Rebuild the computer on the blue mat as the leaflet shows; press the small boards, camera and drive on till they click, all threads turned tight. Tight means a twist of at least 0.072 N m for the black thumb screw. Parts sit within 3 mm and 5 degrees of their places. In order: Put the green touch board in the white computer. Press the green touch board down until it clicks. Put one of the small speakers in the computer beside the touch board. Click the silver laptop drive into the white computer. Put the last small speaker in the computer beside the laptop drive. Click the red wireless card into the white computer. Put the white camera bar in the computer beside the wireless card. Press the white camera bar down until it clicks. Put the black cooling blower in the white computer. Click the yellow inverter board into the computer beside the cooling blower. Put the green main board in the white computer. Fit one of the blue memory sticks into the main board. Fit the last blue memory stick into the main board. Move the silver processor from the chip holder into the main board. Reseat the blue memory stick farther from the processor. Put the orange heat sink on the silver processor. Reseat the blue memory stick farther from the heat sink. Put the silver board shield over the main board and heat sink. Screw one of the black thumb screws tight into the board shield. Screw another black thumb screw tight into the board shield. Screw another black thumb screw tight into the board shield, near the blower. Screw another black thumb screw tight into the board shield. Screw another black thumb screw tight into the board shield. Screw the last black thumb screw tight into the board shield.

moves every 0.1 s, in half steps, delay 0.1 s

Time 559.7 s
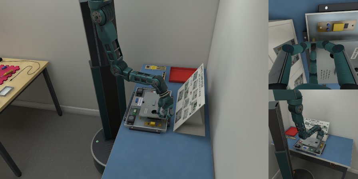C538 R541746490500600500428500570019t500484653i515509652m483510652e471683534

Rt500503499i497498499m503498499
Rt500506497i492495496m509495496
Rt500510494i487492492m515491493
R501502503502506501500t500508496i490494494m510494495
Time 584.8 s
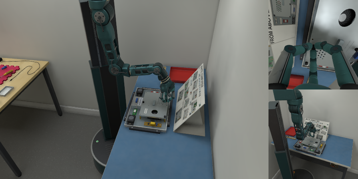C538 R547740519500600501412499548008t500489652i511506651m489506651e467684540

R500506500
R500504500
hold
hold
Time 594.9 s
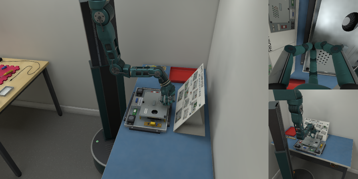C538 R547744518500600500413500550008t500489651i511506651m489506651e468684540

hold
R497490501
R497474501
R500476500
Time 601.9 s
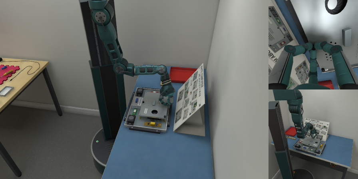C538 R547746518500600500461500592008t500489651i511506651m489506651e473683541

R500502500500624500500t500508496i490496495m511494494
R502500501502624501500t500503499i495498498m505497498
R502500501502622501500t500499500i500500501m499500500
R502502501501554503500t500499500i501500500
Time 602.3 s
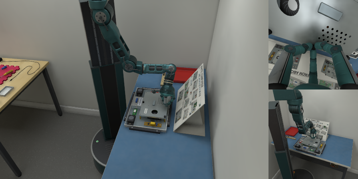C538 R547746518501600500546500589009t500488652i511507652m489506652e488678540

R502502501499460502500t500498500i501501500m498501500
R500502500502396501500t500498500i501501499m498501500
R497500501500378500500t500496500i503502499m496502500
R498500499500376500500
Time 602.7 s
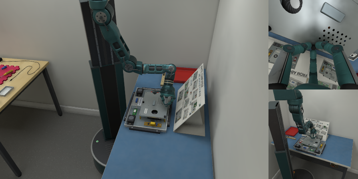C538 R547746518500600500519500598014t500486652i513508652m487508652e487678540

R500500500500376500500t500497500
R502500501501380498500t500497501i502501501m498501501
R500500500501386498500m498501501
R501498498501406498500t500504501i498499501m503498501
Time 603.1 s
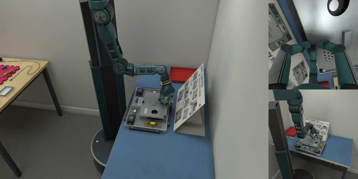C538 R547746518499600500438500579021t500482652i516509652m484509652e473683541

R503498499500442496500i497498500
R502500501501476496500t500505500i496498500
R500502500501500498500t500503500i496498500m504498500
R500500500500530500500t500503499i498499499m503498499
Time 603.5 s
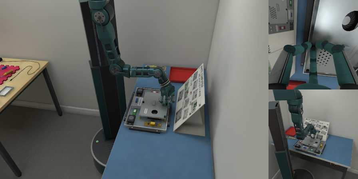C538 R547746518500600500415500552013t500486653i514508652m487508653e468684540

R499500502500568500500t500507497i493496496m508495496
R500502500502596501500t500510495i490494494m512493493
R500500500500612500500m512493493
R500500500500620500500t500510495i490494495m512493493
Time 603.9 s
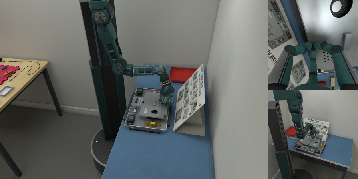C538 R547746518500600500450500587008t500488652i511506651m489507652e471683541

R502500501500624500500t500511495m513493493
R502500501500624500500t500507496i493496496m509495495
R502500501500624500500t500502499i498499499m503499499
R501498498500602500500t500499500i501500500m499500500
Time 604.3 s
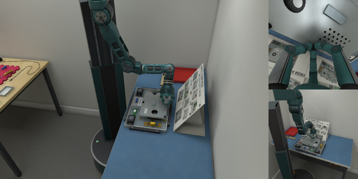C538 R547746518501600499534500594008t500488652i511506651m489506652e486679540

R501500498501518503500t500499500m498501500
R502500501501432503500t500498500i501501500m498501500
R499500502502384501500t500497500i501501499m497502500
R497500501500376500500t500493500i504502499m496503500
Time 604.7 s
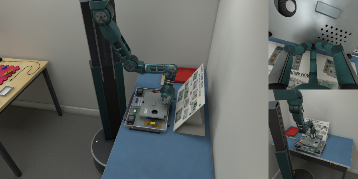C538 R547746518500600500532500595013t500486652i513508652m487507652e490677540

R498500499500376500500i505503500m496502500
R500500500501378498500i504502501
R503500499501382498500
R502500501501390498500t500501500m501499500
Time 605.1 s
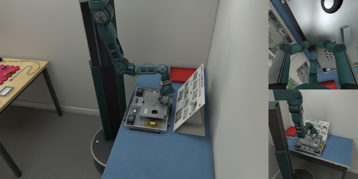C538 R547746518499600500448500586023t500480652i517510652m483510652e475682541

R500500500499420497500t500504500i497498501m504498500
R501500498500456496500
R500500500501488498500t500504500i496498500m504498500
R500500500502510501500t500504500i495497500m504498500
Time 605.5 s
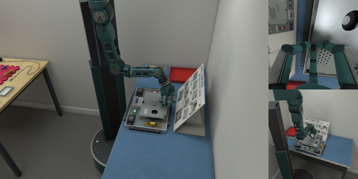C538 R547746518500600499414501552017t500483652i515509653m486508652e468684540

R499500502502544501500t500501500i498499499m502499499
R500500500500580500500t500503498i494497497m506497497
R500500500500606500500t500507496i491495494m510494494
R503500499498616499500t500509495i489493493m512493492
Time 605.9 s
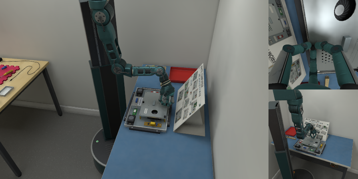C538 R547746518500600500440500580010t500486651i511506651m488507652e470683540

R503500499498622499500i491495495m512493493
R503498499498624499500i491495495
R503498499500624500500t500504498i495497497m506497497
R503498499500624500500t500499500i499500500m500500501
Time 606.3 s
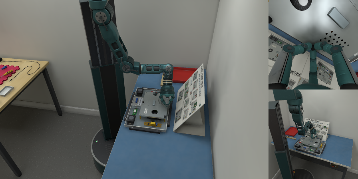C538 R547746518500600499521501598008t500487651i510506650m489506651e483680541

R501498496500572500500i501500500m499501500
R501498498502480501500t500498500i501501500m498501500
R500500500502406501500t500498500i501500499m498501499
R497500501502378501500t500497500i501500499m497502500
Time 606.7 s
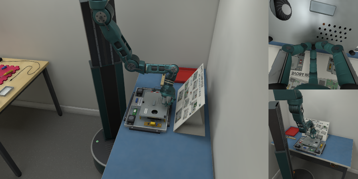C538 R547746518500600500544500590012t500485651i513507651m488507651e491676539

R498500499500376500500m498501500
R498500499500376500500m498501500
R500500500500380500500t500498501i502501501m498501501
R500500500501386498500t500498501i503502501m497501501
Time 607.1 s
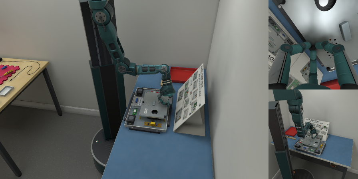C538 R547746518499600500459500591016t500483651i513508650m485508651e477682541

R500500500501400498500t500501501i500500502m501499501
R500500500500434496500t500503501m503498501
R502500501500466496500i498499501
R502500501501488498500t500504500i496498500m504498500
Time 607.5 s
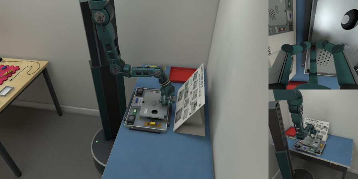C538 R547746518500600499415501553016t500484652i514508652m486508653e468684540

Rt500502499i496498498m504498498
Rt500506497i492495496m508495495
Rt500509495i488493493m513493492
R500500500500502500500t500509496i487493493m513492492
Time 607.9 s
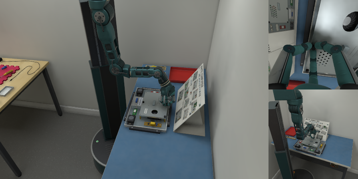C538 R547746518500600499414501550009t500488651i511507652m489507652e467684540

R501500498500508500500
R500498500500526500500t500507497
R500500500500560500500t500506497i490494494m511494494
R500500500502590501500t500504498i492495496m509495495
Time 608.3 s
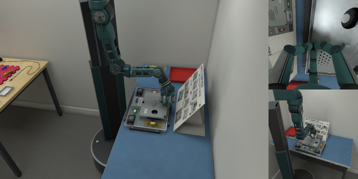C538 R547746518500600499421501561008t500488651i511506651m489506652e468684540

R500500500500610500500
R500500500500620500500t500506497i490495494m511494494
R502500501500624500500t500507496i489494493m512493493
R502500501500624500500t500506497i490495495m510494495
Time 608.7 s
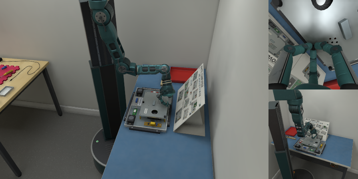C538 R547746518501600500486500599008t500488651i511506651m489506652e477682541

R502500501500624500500t500502499i496498498m504498498
R503498499500614500500t500499500i501500500m499500500
R503498499501536503500t500499500i501501500m499501500
R503500499501446503500t500498500i501501500m498501500
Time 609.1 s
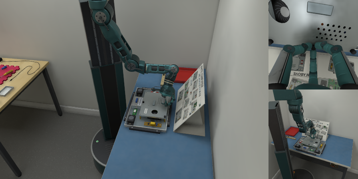C538 R547746518501600499562500579011t500487651i512507652m488507652e492676539

R499502502502390501500t500497500i501500499m497502500
R497500501500376500500t500496500i502501499m496502500
R496500500500376500500i502501499
R498500499500376500500i503502500
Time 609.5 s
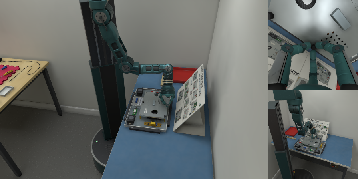C538 R547746518500600500493500600017t500484651i514508651m485508652e483680540

R500500500500382500500t500498501i502501501m498501501
R500500500501390498500t500498501i502501501
R501500498501414498500t500503501i498499501m503498501
R501500498500448496500
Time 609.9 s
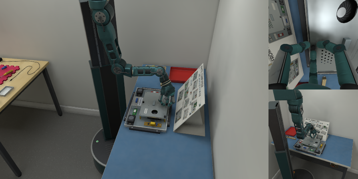C538 R547746518499600499423500564022t500481652i517510652m484510652e470683540

R500500500501480498500t500504500i496498500m505497500
R499500502500504500500t500504500i496498500
R500502500500538500500t500501500i499499500m502499499
R500502500502576501500t500503499i496498498m506497497
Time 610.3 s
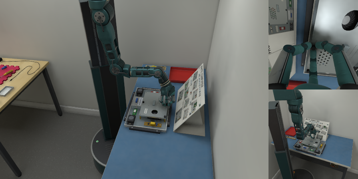C538 R547746518500600499417500555012t500486652i513507652m487507653e468684540

R500500500502602501500t500506496i492495495m510494494
R501500498500614500500t500510495i488493493m513492492
R503500499498620499500i490494494
R503498499498624499500
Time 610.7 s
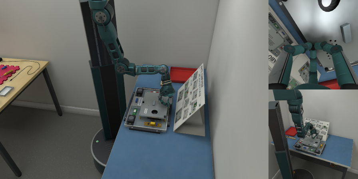C538 R547746518500600500474500596008t500488651i511506651m489506652e475682541

R501498498500624500500t500505498i494497497m507496496
R503498499500624500500t500501500i499499500m501499500
R501498498499588502500t500499500i501500500m499500500
R501498498501498503500t500498500i501501500m498501500
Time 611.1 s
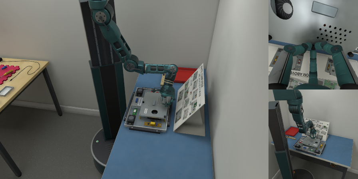C538 R547746518501600499556500583010t500487652i512507652m489507652e490677539

R502500501502418501500t500498499i501501499
R499500502502380501500t500497500i501501499m497502500
R497500501500376500500t500496500i502501499m497502500
R498500499500376500500t500497500
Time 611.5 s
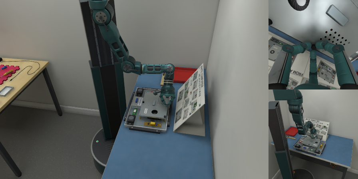C538 R547746518499600500506500600015t500484652i514508651m487508652e485679540

R500502500500378500500t500497500i502501500m497502500
R500500500501384498500i502501501
R500500500501396498500t500501501i501500502m501499501
R501500498501428496500t500503501i499499502m503498501
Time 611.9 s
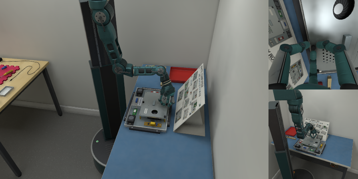C538 R547746518499600499430500571021t500481652i516509651m484510652e471683540

R501500498500462496500i497498501
R500500500501492498500t500505500i496497500m504497500
R499500502500516500500t500501499i498499499m502499499
R499500502502552501500t500504498i495497497m506497497
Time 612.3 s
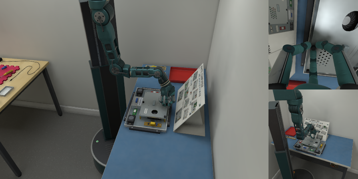C538 R547746518500600499415500553014t500486652i513508653m487508653e467684540

R500502500500586500500t500506496i491495494m510494494
R501500498500608500500t500510495i488493493m513492492
R503498499500618500500m512493493
R503498499500622500500t500508497i491495495
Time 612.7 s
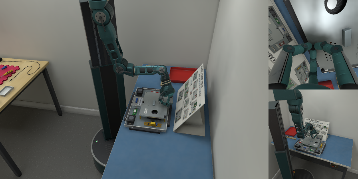C538 R547746518500600500461500592008t500488651i510506650m489506651e473683541

R503498499498624499500t500506497i492495496m511494494
R503498499500624500500t500503499i496498498m505497498
R503498499500620500500t500499500i500500499m499500500
R501498498501556503500i501500500m499501500
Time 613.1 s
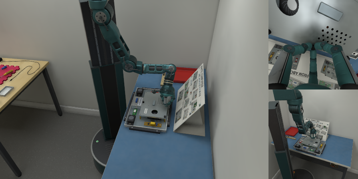C538 R547746518501600499545500589009t500487651i511506651m489506652e488678540

R503498499501462503500t500498500i501501500m498501500
R500500500502396501500t500498500i501500500m498501500
R497500501500378500500t500497500i501500499m497502500
R496500500500376500500m498501500
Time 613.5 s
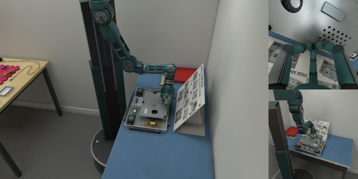C538 R547746518500600500519500598014t500485651i514508651m487507652e487678540

R500500500500376500500m498501500
R500502500501380498500t500498501i502501501m498501501
R500502500501386498500t500497501i503502502m497501501
R500500500501408498500t500503501i499500502m503498501
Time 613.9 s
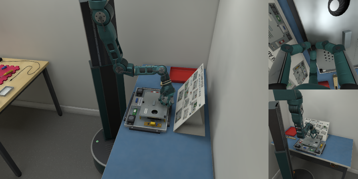C538 R547746518499600500438500579018t500483652i514508651m485509652e473683541

R501498498499442497500
R500500500499472497500i496498500
R500500500501490498500t500501500i499499500
Rt500503499i496497498m505497497
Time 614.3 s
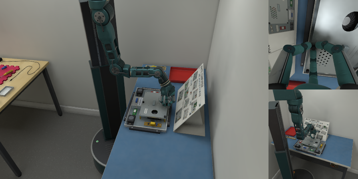C538 R547746518500600499414501551013t500486652i513508652m487507653e468684540

Rt500506496i492495495m510494494
Rt500510495i488493493m514492492
Rt500506497i491495495m511494494
Rt500504498i494496496m509495495
hold
R498498499
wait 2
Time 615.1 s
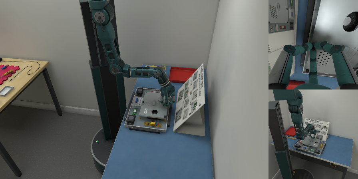C538 R547746518500600499414501550009t500488651i511506651m488507652e467684540

R498498499500506500500
R498498499500520500500t500506498i491495496m511494494
R497498501500554500500t500507497i490495495m512493493
R499498502502586501500t500507496i490494494m513493492
R500500500500608500500t500508496i489494494
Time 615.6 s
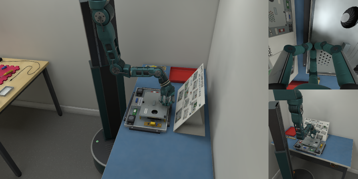C538 R547746518500600500423501564008t500488651i511506651m489507652e468683540

R500500500500618500500t500509495i488493493m515492491
R500498500500622500500
R500498500500624500500t500508496i489494494m513492492
R502498501500624500500t500504498i495497497m506496497
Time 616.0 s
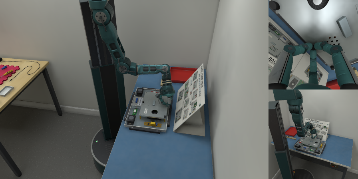C538 R547746518501600500493500600008t500489651i510506651m489506652e480681541

R502498501499620502500t500499500i501500500m499500500
R501498498501554503500t500499500
R501498498502460501500t500498500i501501500m498501500
R500500500502396501500t500498500i501501500m498501500
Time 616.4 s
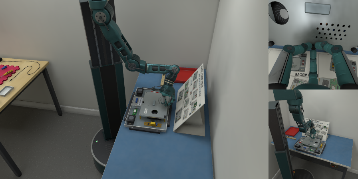C538 R547746518500600499560501580011t500487651i512507652m488507652e493676539

R497500501500378500500t500496500i502501499m496502500
R497500501500376500500
R499500502500376500500t500497500i502501500
R500500500501380498500t500497501i502501501m498501501
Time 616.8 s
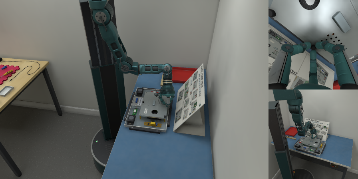C538 R547746518499600500486500599017t500484651i514508651m485509652e480681541

R501500498501388498500i502501501
R501500498499408497500t500502501i498499501m503498500
R503500499499440497500t500504501m504498500
R500500500501474498500m504497500
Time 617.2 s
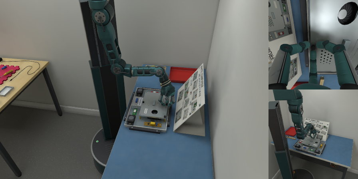C538 R547746518499600499421500561021t500481652i516509652m484509653e469683540

R500500500501500498500t500504500i496498500m504498500
R499502502501530498500t500503498i496498498m504498498
R499502502502568501500t500506496i492495495m509495494
R500500500502598501500t500509495i488493493m513492492
